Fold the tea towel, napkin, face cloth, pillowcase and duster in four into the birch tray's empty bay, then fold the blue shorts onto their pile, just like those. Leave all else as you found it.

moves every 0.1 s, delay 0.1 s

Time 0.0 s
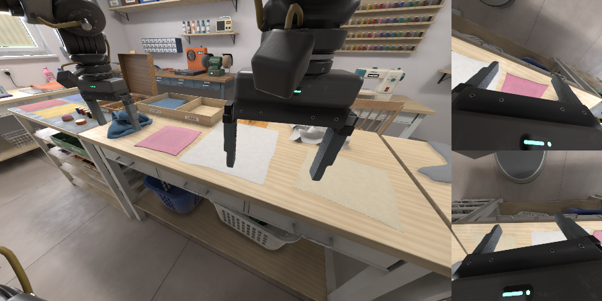C535 R517543290500600500403500524110e575481263 L421555352500600500403500524110e400489293

hold
R500498500 L500498500
R500494500e500494500 L500494500e500494500
R500488500e500488501 L500488500e500488500
R500482499e501482501 L500482500e499481500
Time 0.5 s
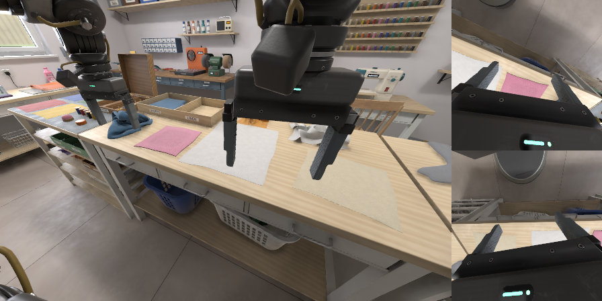C535 R517543290500600500403500524110e575482262 L421555352500600500403500524110e400490293

R500477499e500478499 L500477499e501478500
R500472500e498475496 L500471499e503475499
R501472500e498475496 L501471500e504475499
R500475500e499476498 L501475500e502476500
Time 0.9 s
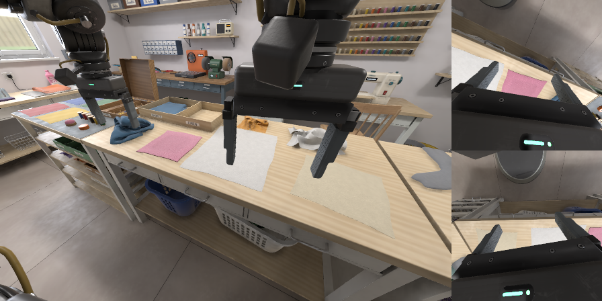C535 R517541290500600500403500524110e574480261 L421553352500600500403500524110e401489293

R500478500e500477500 L500478500e500478500
R500478500e500477500 L500478500e499478500
R500479500e501478501 L500479500e499478500
R500478499e501478501 L500478500e499478500
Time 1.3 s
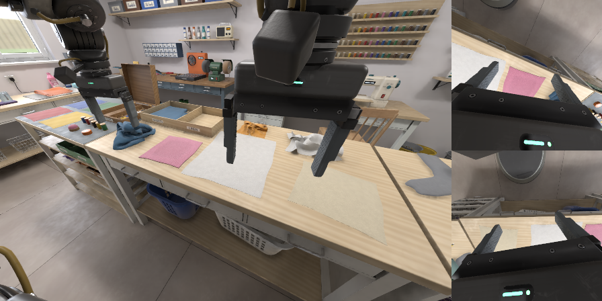C535 R517541290500600500403500524110e574481261 L421553352500600500403500524110e401490293

R500477500e500477501 L500477500e500477500
R500477500e500477500 L500477500e500477500
R500477500e500477500 L500477500e500477500
R500478500e501477500 L500477500e499477500
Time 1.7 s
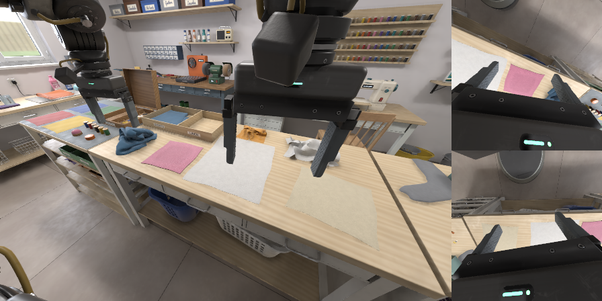C535 R517541290500600500403500524110e574480261 L421553352500600500403500524110e401489293

R500477500e500477500 L500477499e500477500
R501477500e500478500 L500477499e500477500
R501478499e500478501 L500478500e500478500
R500478499e501478501 L501478500e500478500
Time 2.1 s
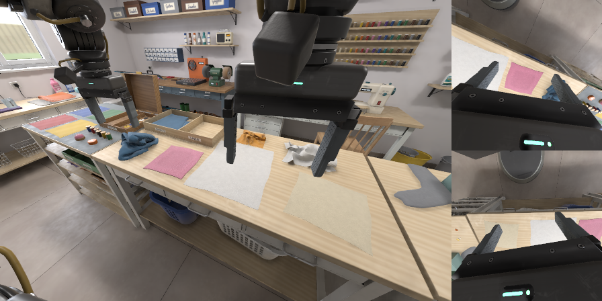C535 R517541290500600500403500524110e574480261 L421553352500600500403500524110e401489293

R500479500e501478501 L501479500e499478500
R500482500e502480503 L500482500e497480501
R500487500e502484505 L500487500e496485501
L500494500
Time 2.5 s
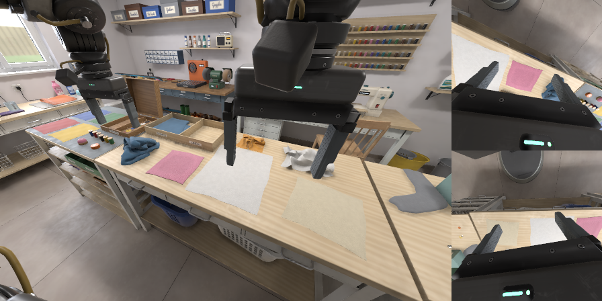C535 R517542290500600500403500524110e574482262 L421554352500600500403500524110e400490293

hold
hold
hold
hold
hold
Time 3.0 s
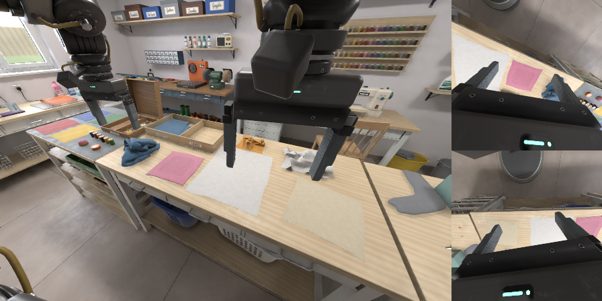C535 R517543290500600500403500524110e575481263 L421555352500600500403500524110e400489293

B500500504
B500500511
B500500522
L498499499 B500500533
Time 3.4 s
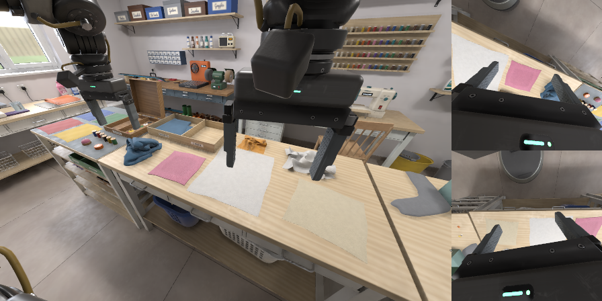C535 R517543290500600500403500524110e575481262 L421555352500600500403500524110e400489294

B500500543
B500500550
L499500499 B500500558
R499499500 B500500565
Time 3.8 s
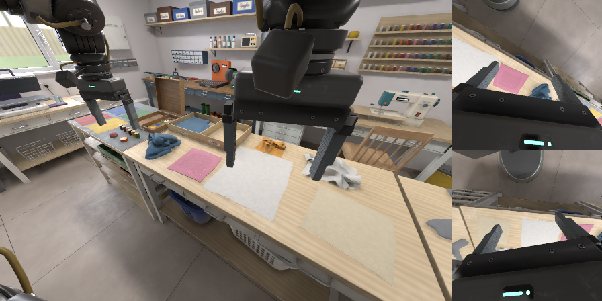C535 R517543290500600500403500524110e576481261 L421555352500600500403500524110e401489295

B500500571
L499500499 B500500575
B500500580
B500500583
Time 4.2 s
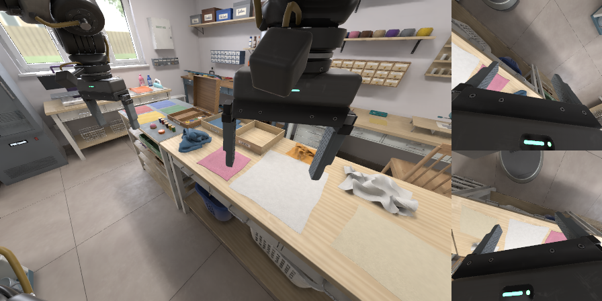C535 R517543290500600500403500524110e574481263 L421555352500600500403500524110e399489293

B500500584
L500499499 B500500585
B500500583
B500500581
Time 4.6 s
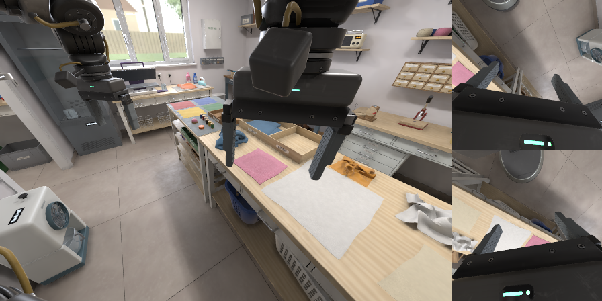C535 R517543290500600500403500524110e574481263 L421555352500600500403500524110e399489293

B500500577
B500500572
B500500566
B500500559
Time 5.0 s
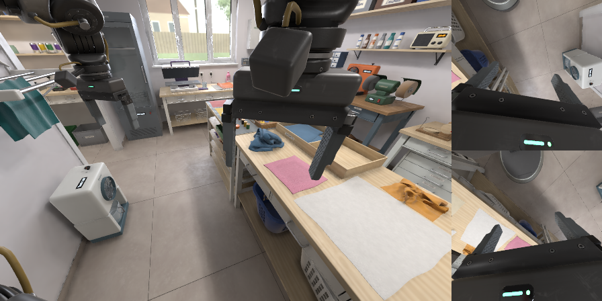C535 R517543290500600500403500524110e575481263 L421555352500600500403500524110e399489293

B500500552
L502500500 B500500543
L502500501 B500500533
R502500500 B500500524
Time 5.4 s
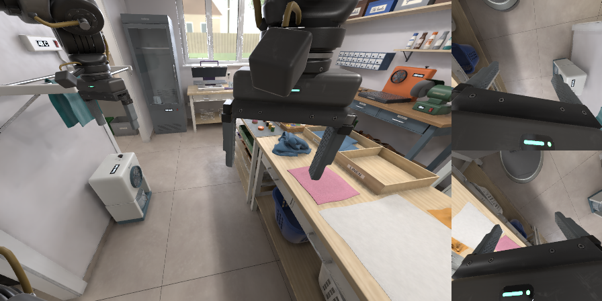C535 R517543290500600500403500524110e575481262 L421555352500600500403500524110e400489294

B500500514
L502499500 B501500505
L502499500 B506500500
B514500499
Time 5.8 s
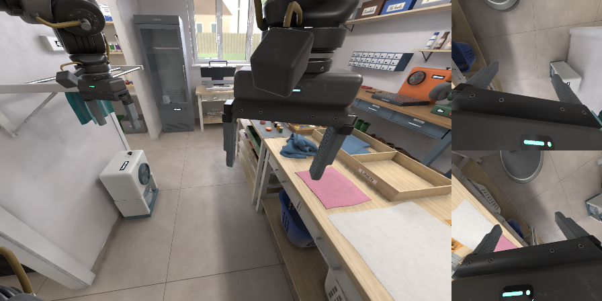C535 R517543290500600500403500524110e575481263 L421555352500600500403500524110e400489293

B523500500
R501501504 B531500500
B539500500
B547500500
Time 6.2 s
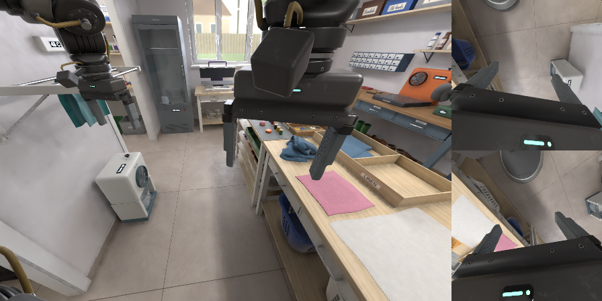C535 R517543290500600500403500524110e574481261 L421555352500600500403500524110e399489292

B554500500
B559500500
B563500500
B567500500
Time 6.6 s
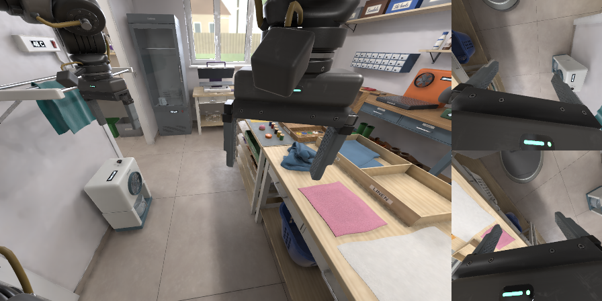C535 R517543290500600500403500524110e574481260 L421555352500600500403500524110e399489290

B571500500
B573500500
B574500500
B573500500
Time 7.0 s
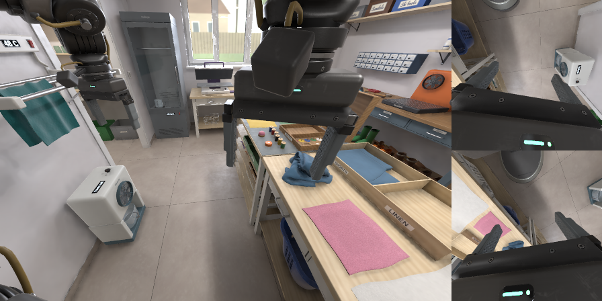C535 R517543290500600500403500524110e574481259 L421555352500600500403500524110e399489290

B572500500
B570500501
B568500501
B563500500
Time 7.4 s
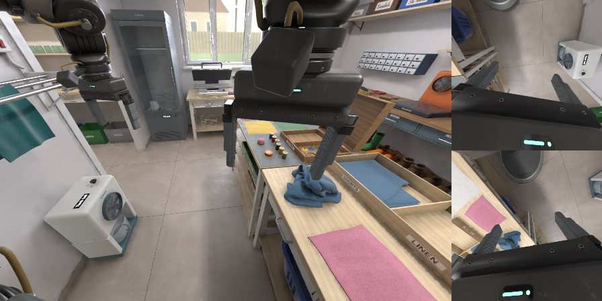C535 R517543290500600500403500524110e574481259 L421555352500600500403500524110e399489290

B557500500
B553500500
B545500500
B538500500
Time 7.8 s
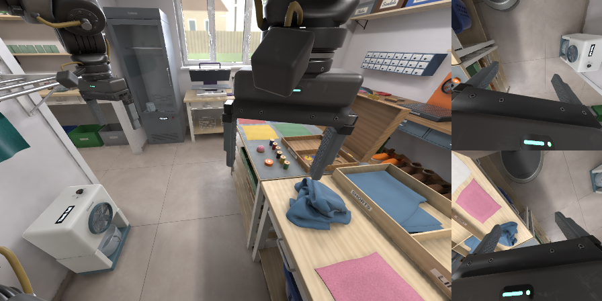C535 R517543290500600500403500524110e574481262 L421555352500600500403500524110e399489293

B530500500
B522500500
B514500500
hold
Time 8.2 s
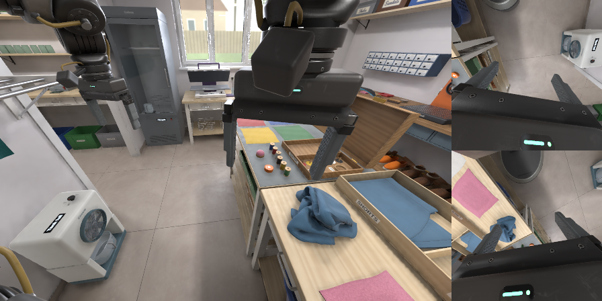C535 R517543290500600500403500524110e574481262 L421555352500600500403500524110e399489292

B501500496
B499500490
B500500483
B500500476
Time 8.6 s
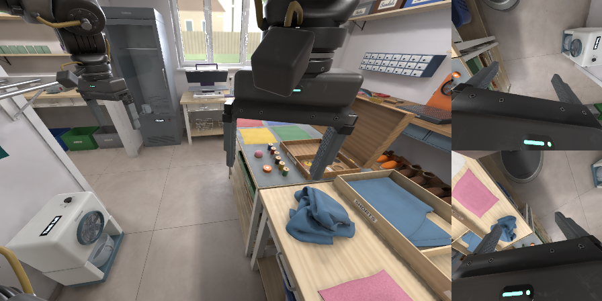C535 R517543290500600500403500524110e575481264 L421555352500600500403500524110e400489293

L502501502 B500500469
R502501501 B500500462
L501499499 B500500456
R501499498 L501499499 B500500451
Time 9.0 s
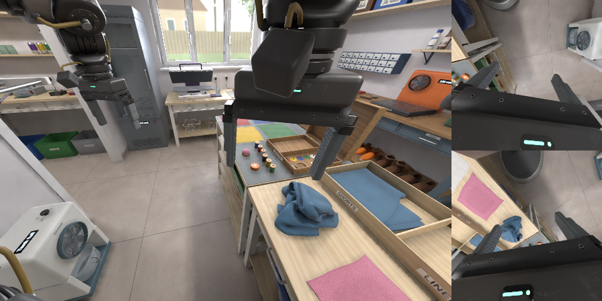C535 R517543290500600500403500524110e575481263 L421555352500600500403500524110e400489293

B500500445
B500500440
L502500501 B500500435
R501500500 B500500430
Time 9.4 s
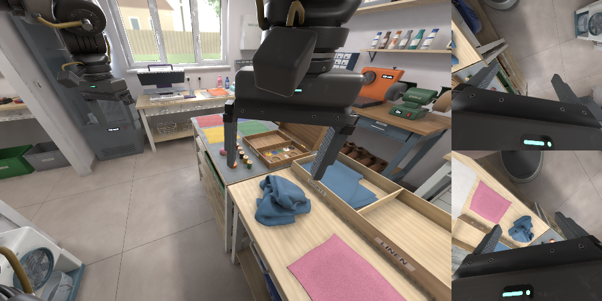C535 R517543290500600500403500524110e574481264 L422555352500600500403500524110e398489291

B500500426
B500500422
R501500499 B500500420
B500500417
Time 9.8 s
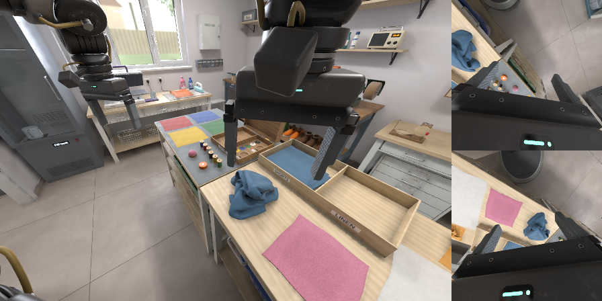C535 R518543290500600500403500524110e575481263 L422555352500600500403500524110e400489293

B500500416
B500500412
B500500412
B500500412
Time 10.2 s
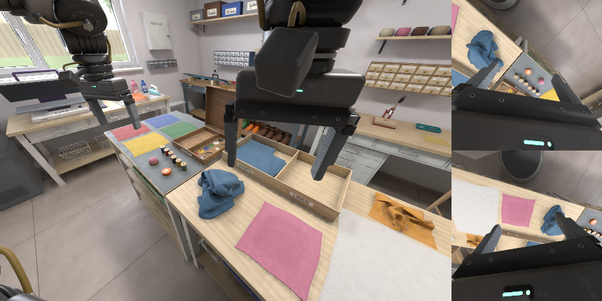C535 R518543289500600500403500524110e574481265 L422555352500600500403500524110e398489290

B500500413
B500500413
B500500413
B500500415
